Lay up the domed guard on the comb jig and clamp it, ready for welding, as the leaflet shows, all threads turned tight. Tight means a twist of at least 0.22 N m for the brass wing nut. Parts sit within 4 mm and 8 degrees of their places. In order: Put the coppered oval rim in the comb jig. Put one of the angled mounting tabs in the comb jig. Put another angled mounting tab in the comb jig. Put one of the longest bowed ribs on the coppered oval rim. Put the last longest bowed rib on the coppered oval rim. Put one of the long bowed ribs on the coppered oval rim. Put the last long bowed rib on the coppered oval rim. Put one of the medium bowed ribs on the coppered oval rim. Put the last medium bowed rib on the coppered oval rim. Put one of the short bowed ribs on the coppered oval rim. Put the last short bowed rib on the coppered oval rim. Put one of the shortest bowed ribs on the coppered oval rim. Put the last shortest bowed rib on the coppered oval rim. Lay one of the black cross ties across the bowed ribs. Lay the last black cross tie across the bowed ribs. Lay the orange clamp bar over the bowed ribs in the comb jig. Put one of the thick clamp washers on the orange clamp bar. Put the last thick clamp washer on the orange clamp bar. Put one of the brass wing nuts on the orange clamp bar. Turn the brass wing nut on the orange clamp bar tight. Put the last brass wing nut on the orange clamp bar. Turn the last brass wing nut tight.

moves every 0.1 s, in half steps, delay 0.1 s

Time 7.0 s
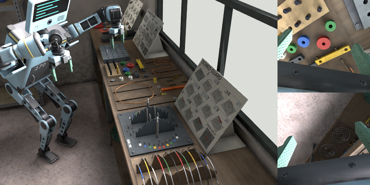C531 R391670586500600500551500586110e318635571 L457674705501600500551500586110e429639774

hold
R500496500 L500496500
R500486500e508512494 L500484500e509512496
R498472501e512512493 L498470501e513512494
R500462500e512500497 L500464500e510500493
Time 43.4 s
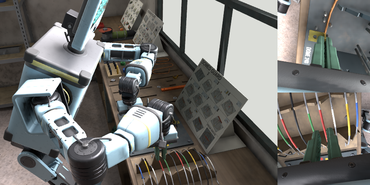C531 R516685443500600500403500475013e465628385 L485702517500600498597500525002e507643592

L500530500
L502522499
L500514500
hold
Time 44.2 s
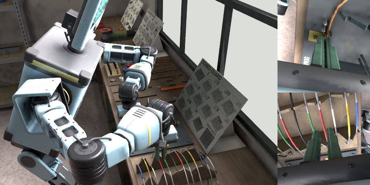C531 R516686444501600500403501475013e465628385 L485709518501600498597500525002e507646592

R498538501
R500532500
R500518500
hold
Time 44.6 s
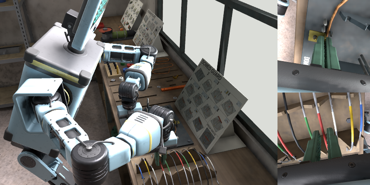C531 R516693444499600499403499475013e466631386 L485709518500600498597500525002e507646592

hold
R500500500500500500487 L500500500500500500511
hold
hold
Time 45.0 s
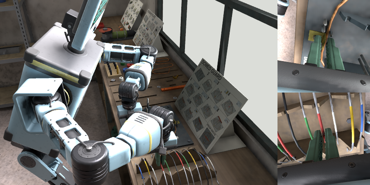C531 R516693444499600499403499475004e466631386 L485709518501600498597500525013e507646592

hold
L500498500
L500482500
R500498500 L503460501
R500482500 L506434508
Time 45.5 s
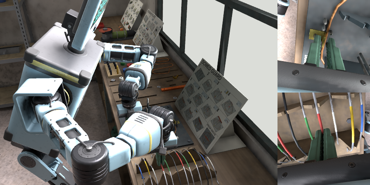C531 R516693444499600499403499475003e466631386 L485706518501600498597500525013e507645592

R499462503e500480500 L511414519
R499438512e503470503 L519410538
R496420526e510466509 L529418555500498500500
R495416548e525462522 L529440557500488500500
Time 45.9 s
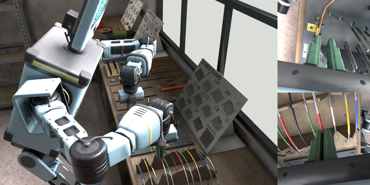C531 R516683445500600500403499475003e466628386 L488688524501600497597500525013e507635598

R493424569e540462537 L527464551502478499527
R492442586e549464546 L525480546503470501500
R490458596 L523486542501464502500
R491470603502500499500 L526490545500462500500
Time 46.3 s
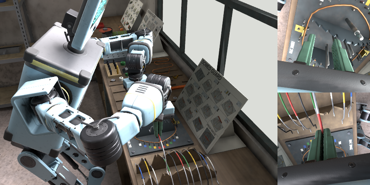C531 R514668461499600499403499475003e474619393 L494680535501600498591500543039e503629611

R490482607 L530492552500462500500
R490492607 L535494563501462502500
R490496607e552486582 L539498573501462502500
R490500607e544482590 L541500578502464499500
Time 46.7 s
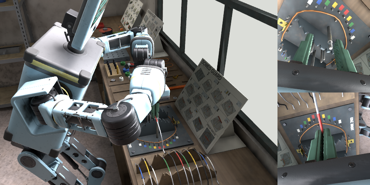C531 R512665484500600500403500475003e486616409 L501679548501600498574501567040e496629623

R490500607500498500500e540488591 L544500579502464499500
R489500608e534492592 L544500581500462500500
R490504607502500499500e529496595 L544502581500462500500
R492522600e522502591 L541502578502462499500
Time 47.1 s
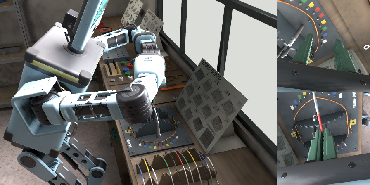C531 R509665508500600500403500474003e495613429 L510679565501600498553501585040e486630637

R492546586 L538502571503462501500
R495570557 L535502565501464502500
R500582529 L536504561500464500500
R500570509 L531504554502462499500e474494520
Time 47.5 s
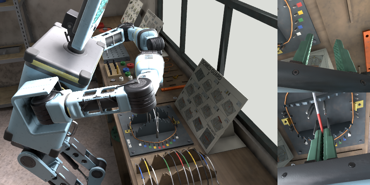C531 R508676524500600500403500474003e500617447 L518679581500600499527501596040e477630645

R498548501 L529504551502462499500
R499524498 L525506548500462500500
L524508544500462500500
L522508540500462500500
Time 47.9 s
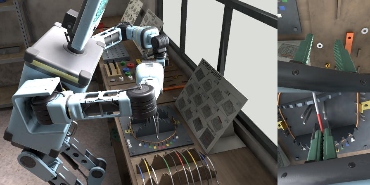C531 R508685525500600500403500474003e501623448 L524680592501600499498501600040e472630649

L522510540501466502500
L529518557503476501500
R500500500 L539530573502488499500
L541548574
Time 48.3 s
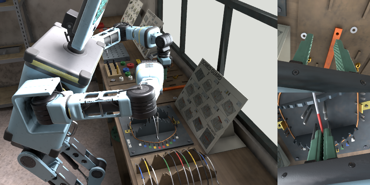C531 R508685524500600500403500474003e501623448 L530684603500600500476500597040e470631650

L535560563
L522556540
L510544517
L502524504
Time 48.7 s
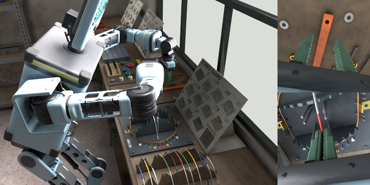C531 R508685525500600500403500474003e501623448 L536695615500600500476500597040e469635651

L500508500
hold
hold
R502510499
R501518497498500501500
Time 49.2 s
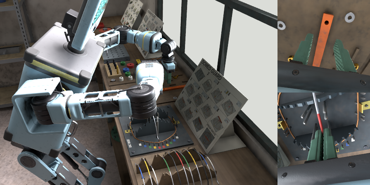C531 R508685525500600500403500474003e501623448 L536697615500600500476500597040e469636651

R501522497
R502520499
R500518500
R500514500
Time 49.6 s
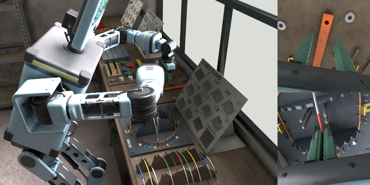C531 R508689524500600499403499474003e501625448 L536697615500600500476500597040e469636651

R500508500
hold
hold
R500502500501500502510
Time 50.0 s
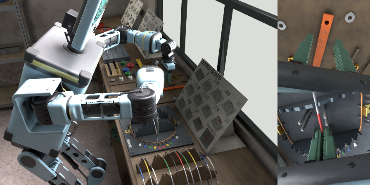C531 R508691524500600499403499474003e501627448 L536697615500600500476500597040e469636651

hold
R500500500500500500500
hold
hold
R500498500
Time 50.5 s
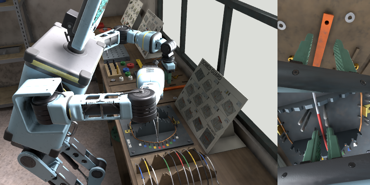C531 R508692524499600500403499474013e501627448 L536697615500600500476500597040e469636651

R498494501
R497480499e499484498
R501468493e499474492 Le500492500
R512460468
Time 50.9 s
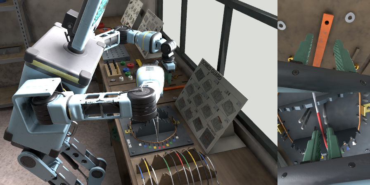C531 R508689524499600500403499474013e501625448 L536697615500600500476500597040e469636651

R522458440
R528468420
R532480409
R534488404e475494415
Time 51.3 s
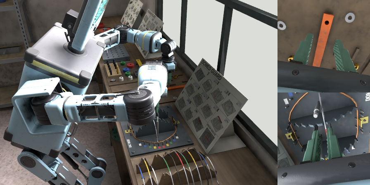C531 R513681510499600500403499474013e499621437 L536697615500600500476500597040e469635651

R533492402e472492423
R534496404500500500500
R534500404
R534502404
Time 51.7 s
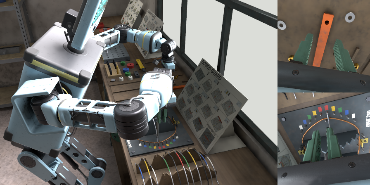C531 R520680489499600500403499474013e493620419 L536697615500600500476500597040e469634651

R534500404
R534504404e465504445
R534506404e465502450
R534510404e468508457
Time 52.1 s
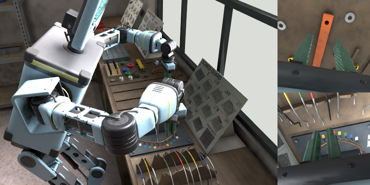C531 R528680468499600500403499474013e485622406 L536697615500600500476500597040e469634651

R532516409e470512463
R526526430e477510473
R517534453e486516482
R509532476e494518492
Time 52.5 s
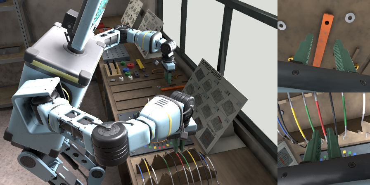C531 R534685451499600500403499474013e479624398 L536697615500600500476500597040e469635651

R503534492e499516498
R500534500e500512500
R501532502
R500520500
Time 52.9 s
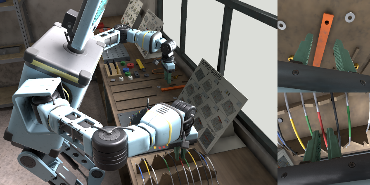C531 R535692449499600500403499474013e479628397 L536697615500600500476500597040e469634651

R500506500
hold
hold
R499498503
R501496502500500500487
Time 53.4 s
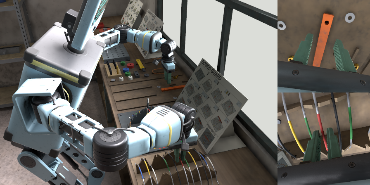C531 R535694449499600500403499474013e479629397 L536697615500600500476500597040e469634651

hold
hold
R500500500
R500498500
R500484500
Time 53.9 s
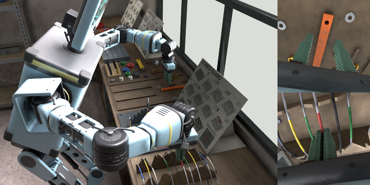C531 R535693449499600500403499474003e479629397 L536697615500600500476500597040e469634651

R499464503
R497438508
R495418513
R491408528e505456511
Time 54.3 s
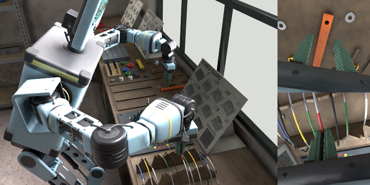C531 R535683450500600500403500475004e479626397 L536697615500600500476500597040e469634651

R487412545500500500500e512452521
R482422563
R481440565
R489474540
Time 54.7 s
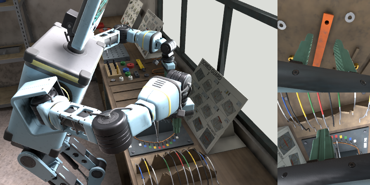C531 R531665461500600500403500474000e481617401 L536697615500600500476500597040e469634651

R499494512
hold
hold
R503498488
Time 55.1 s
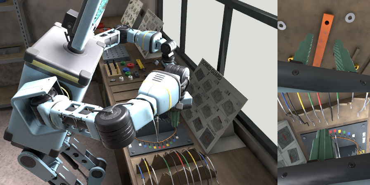C531 R531663464500600500403500475000e483615404 L536697615500600500476500597040e469635651

R508498473500500500513
R513504450
R516516438
R515544445
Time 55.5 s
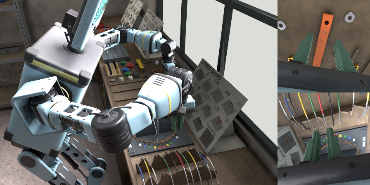C531 R533664456500600500403500475013e481616401 L536697615500600500476500597040e469635651

R512572462e490528483
R506584480
R504576489
R503558497
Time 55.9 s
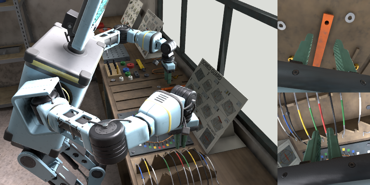C531 R535679449499600500403499474013e478622397 L536697615500600500476500597040e469635651

R500540500
R500520500
hold
hold
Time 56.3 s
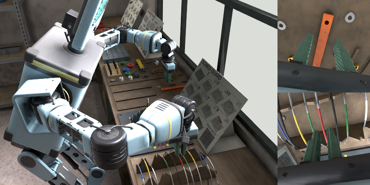C531 R535686449499600500403499474013e478627396 L536697615500600500476500597040e469635651

hold
R500514500499502498500
R502530499
R502536499
R500530500
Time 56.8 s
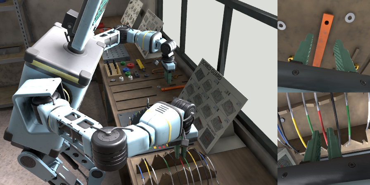C531 R535690449500600500403500475013e478628396 L536697615500600500476500597040e469635651

R500516500
hold
R500500500
hold
R500500500500500500487
hold
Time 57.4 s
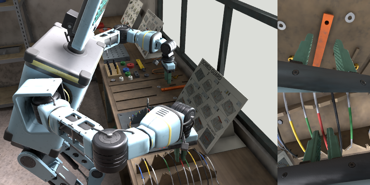C531 R535693449500600500403500475013e478630396 L536697615500600500476500597040e469635651

hold
hold
R500498500
R500484500
R501466502e497476499
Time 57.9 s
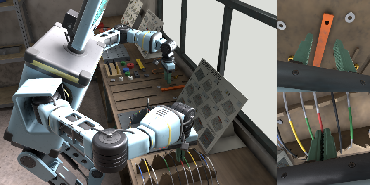C531 R535693449500600500403500475003e478630396 L536697615500600500476500597040e469635651

R499440507
R495420518
R490412533
R486414548
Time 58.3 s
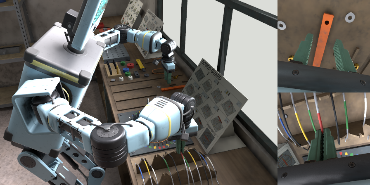C531 R535681450501600500403501475003e478624397 L536697615500600500476500597040e469635651

R481428565
R476444580e526464539
R474460590e531470550
R472472595e533478555
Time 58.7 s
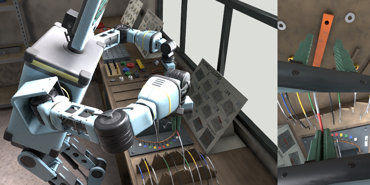C531 R531665464501600499403500475003e483616404 L536697615500600500476500597040e469634651

R471484598e531482556
R474490599e533484564
R474496599e533490569
R472500600503498501500e530492574
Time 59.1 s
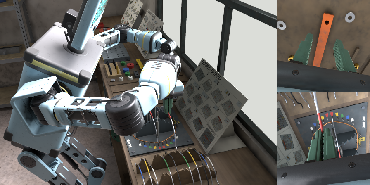C531 R525661485501600499403500475003e490612416 L537697615500600500476500597040e469634651

R472500600e525486576
R472502600
R472504600
R472516595
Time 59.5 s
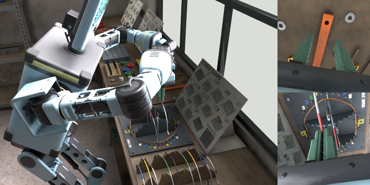C531 R518661507500600500403500475003e496610433 L536697615500600500476500597040e469635651

R477542578
R484568557e514526551
R492584532
R499586512
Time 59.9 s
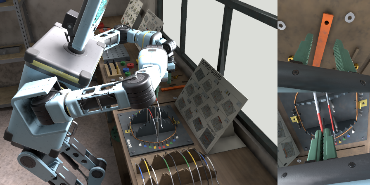C531 R513670524500600500403500475003e499613448 L536697615500600500476500597040e469635651

R500570500
R501544497500500500500
R501520497
R500506500
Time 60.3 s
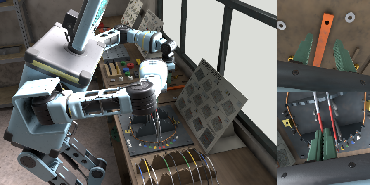C531 R513684526500600500403500475003e501621450 L537697615500600500476500597040e469635651

hold
hold
R500508500
R498516501
R498520501
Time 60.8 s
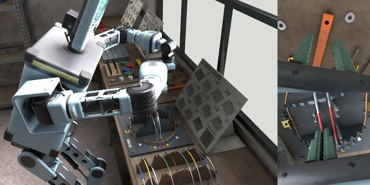C531 R513686526500600500403500475003e501622450 L536697615500600500476500597040e469635651

R500518500
R500518500
R500516500e500500504
R500510500e500498504
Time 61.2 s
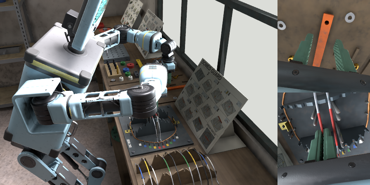C531 R513690526500600500403500475003e501624450 L536697615500600500476500597040e469635651

R500502500
hold
hold
R500500500500500500510
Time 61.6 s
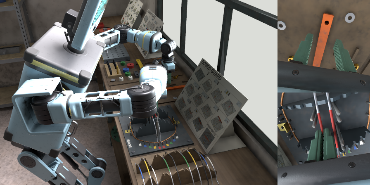C531 R513691526500600500403500475003e501624450 L536697615500600500476500597040e469634651

hold
hold
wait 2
R502498499
R502492499
